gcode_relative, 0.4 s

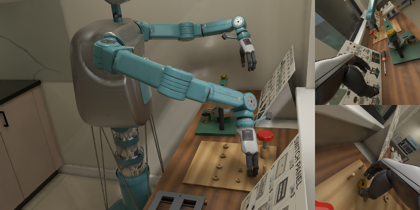R 527 -399 40, 0 0 -100, -8 -100 0, 39, tips 15 21 124, 24 75 125, 6 75 125. L 615 233 203, 0 0 -100, -33 94 0, 58, tips 15 -10 125, 24 -83 125, 7 -83 126. Base. Camera 380 -1303 680, -14 91 -39, 99 10 -12

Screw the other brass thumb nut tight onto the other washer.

T1 G91 G1 X0.4 Y-0.2 Z-11.5 A0.0 B0.0 C0.0 S4.2
T1 M100 (thumb) 1.9 19.7 -6.6
T1 M100 (index) -0.4 -11.4 -2.4
T1 M100 (middle) -1.0 -10.6 -3.4
T2 G91 G1 X0.0 Y0.0 Z0.0 A0.0 B0.0 C0.0 S58.1
